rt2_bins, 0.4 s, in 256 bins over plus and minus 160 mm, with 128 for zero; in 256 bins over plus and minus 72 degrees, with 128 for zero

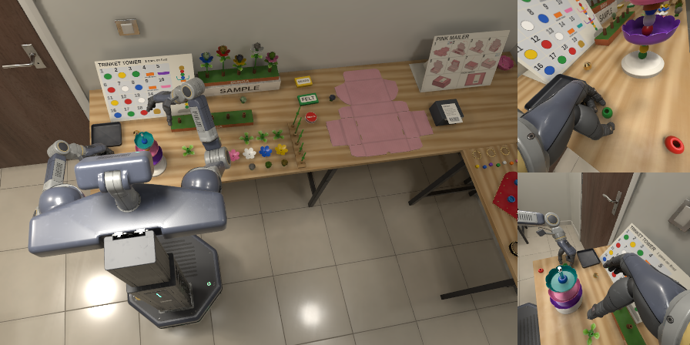R 498 -78 299, -26 27 -93, 71 70 0, 94, tips 15 -7 124, 21 101 125, 4 101 125, -12 102 122, -28 101 104. L 458 192 15, -30 -30 -91, -71 71 0, 25, tips 15 -19 124, 15 -74 126, 6 -44 74, -10 -41 66, -22 -39 59. Base. Camera -386 -211 1685, 38 -15 -91, -17 -98 8

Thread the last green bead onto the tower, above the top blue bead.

0 128 128 128 128 128 128 7 128 128 128 128 128 128 128 128 128 128 128 128 128 128 128 128 128 128 128 128 128 237 128 124 128 128 131 128 128 128 128 128 128 128 128 128 128 128 128 128
